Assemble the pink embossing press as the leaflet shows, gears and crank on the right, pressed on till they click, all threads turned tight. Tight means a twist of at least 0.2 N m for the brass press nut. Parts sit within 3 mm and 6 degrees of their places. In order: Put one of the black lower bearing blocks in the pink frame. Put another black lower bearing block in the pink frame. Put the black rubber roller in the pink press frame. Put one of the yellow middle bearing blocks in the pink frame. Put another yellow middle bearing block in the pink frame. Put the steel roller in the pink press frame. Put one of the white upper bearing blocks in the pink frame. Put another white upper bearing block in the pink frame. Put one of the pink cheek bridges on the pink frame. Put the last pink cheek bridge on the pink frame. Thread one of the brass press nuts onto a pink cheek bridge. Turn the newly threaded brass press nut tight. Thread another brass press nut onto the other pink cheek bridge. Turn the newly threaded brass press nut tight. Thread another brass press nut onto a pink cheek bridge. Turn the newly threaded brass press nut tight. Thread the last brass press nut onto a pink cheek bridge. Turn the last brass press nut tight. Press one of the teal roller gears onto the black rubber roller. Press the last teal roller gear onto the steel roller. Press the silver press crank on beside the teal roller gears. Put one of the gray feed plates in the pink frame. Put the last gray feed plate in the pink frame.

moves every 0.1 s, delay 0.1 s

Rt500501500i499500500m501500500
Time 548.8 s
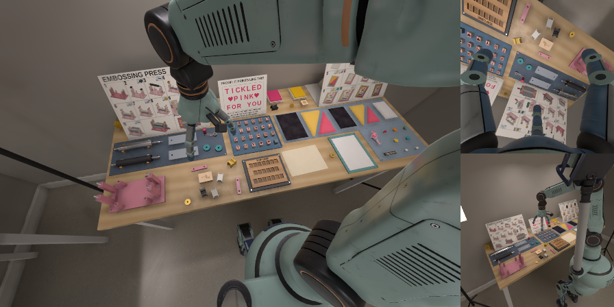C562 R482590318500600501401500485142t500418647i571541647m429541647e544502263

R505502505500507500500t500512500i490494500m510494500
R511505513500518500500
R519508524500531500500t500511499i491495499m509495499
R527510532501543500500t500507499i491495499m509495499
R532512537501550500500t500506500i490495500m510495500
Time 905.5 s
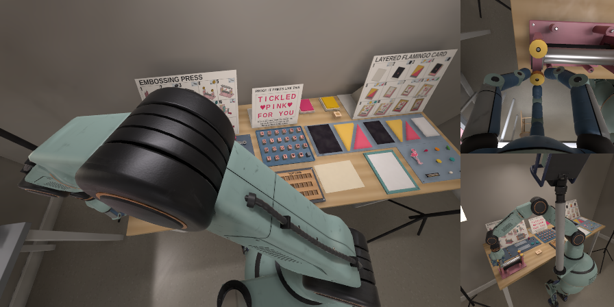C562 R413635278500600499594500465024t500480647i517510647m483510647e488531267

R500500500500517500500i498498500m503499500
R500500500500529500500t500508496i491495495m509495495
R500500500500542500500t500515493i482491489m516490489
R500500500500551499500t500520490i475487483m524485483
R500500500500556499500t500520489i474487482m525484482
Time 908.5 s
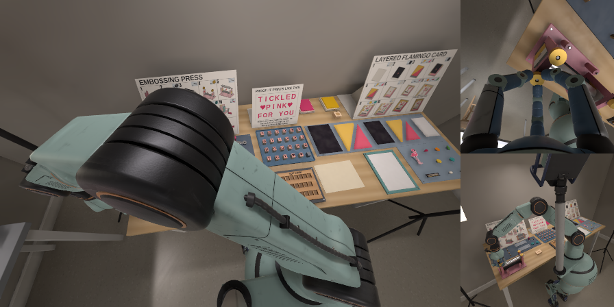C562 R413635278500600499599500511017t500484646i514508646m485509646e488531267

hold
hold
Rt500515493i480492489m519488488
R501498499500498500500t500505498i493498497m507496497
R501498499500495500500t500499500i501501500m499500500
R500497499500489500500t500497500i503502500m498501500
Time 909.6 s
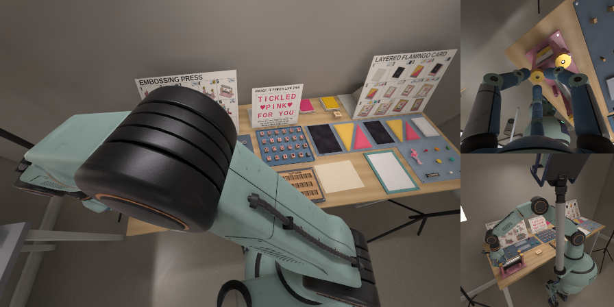C562 R413633278499600500578501563028t500478646i519510646m481511647e489530267

R500499500500445500500i501501500
R500500500499446500500
R500500500499445500500i501501500m499501500
R500500500500444500500
R500500500500445501500
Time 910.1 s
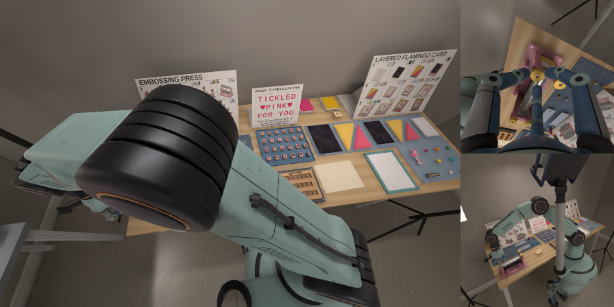C562 R413633278500600499486501599030t500477646i520511646m480511647e489530267

R500500500500445501500
R500500501500445500500
R500500500500445500500
R500500500500444500500
R500500500500445500500
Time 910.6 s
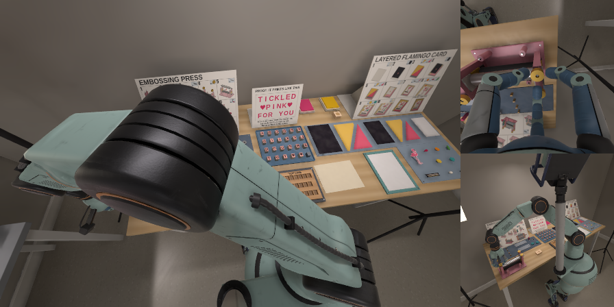C562 R413633278499600500404500528031t500477646i521512646m479512647e489530266

R500500500500446500500
R500500500500445500500
R500500500500445500500
R500500500500445500500
R500500500500444500500
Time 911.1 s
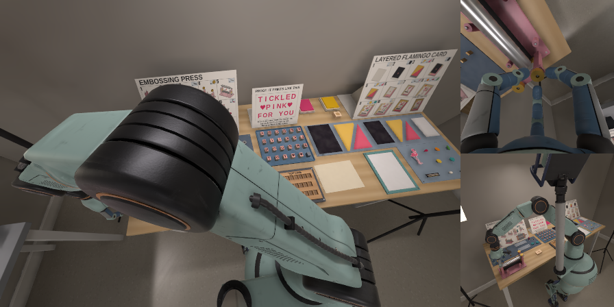C562 R413633278500600500426500432031t500477646i521512646m479512647e489530266

R500500500499445500500
R500500500499445500500
R500501500500445501500
R500502500500445501500
R500503500500446500500
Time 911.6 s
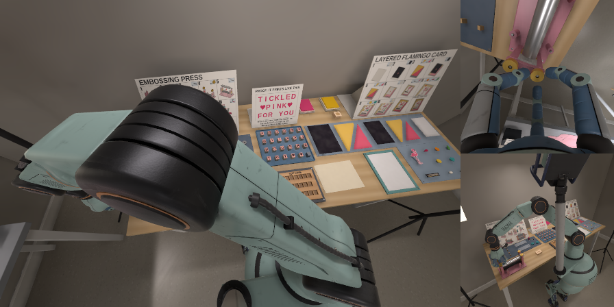C562 R413633278500600499521500402031t500477646i521512646m479512647e489530267

R500505500500445500500
R500506500500445501500
R500505500500449501500
R500502500500468500500
R500501500500488500500
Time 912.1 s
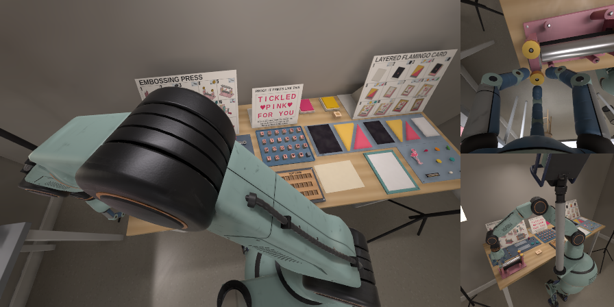C562 R413635278500600500590500456031t500477646i521512646m479512647e488531267

hold
hold
Rt500505500i495497500m504497500
R500500500500501500500t500509500i491495500
Rt500504500i496498500m505497500
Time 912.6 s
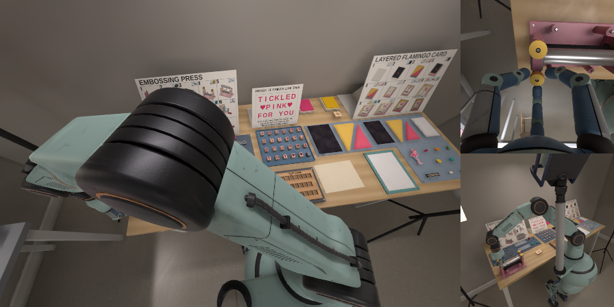C562 R413635278500600500594500465024t500481646i517510647m482511647e488531267

R500500500500503500500t500499500i496498500m505497500
R500500499500508500500t500502499i498499499m502499499
R500500499500515500500t500510496i488493494m511494494
R500500500500531500500t500518492i480489488m518489488
R500500500500548500500
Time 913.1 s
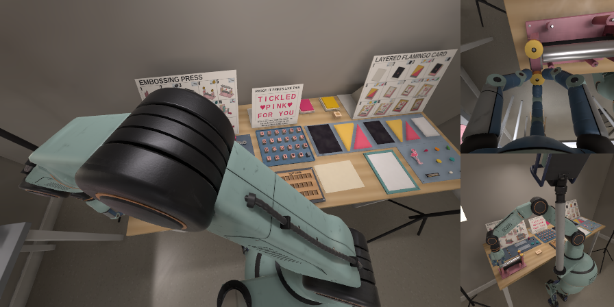C562 R413635278499600500581500442019t500483646i515508646m485509646e488531267

R501500500500556499500i479489487m518489489
R501499500500558499500t500518491i477487485m520489488
R501499500500558500500t500520490i475485483m523488486
R500499500500558500500t500521489i474484482m524487485
R500499499500557499500
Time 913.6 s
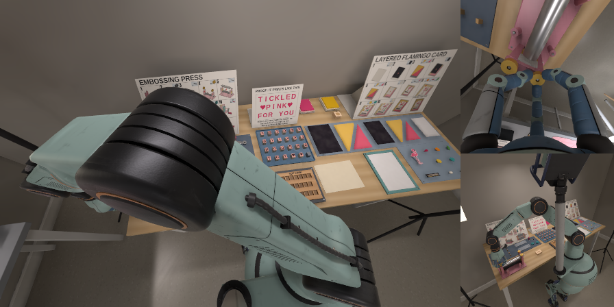C562 R413636278499600500489500401018t500484646i515509646m485508646e488531267

R500499499500558499500
R500499499500557500500
R500499500500558500500
R500499500500558500500
R500499500500558500500
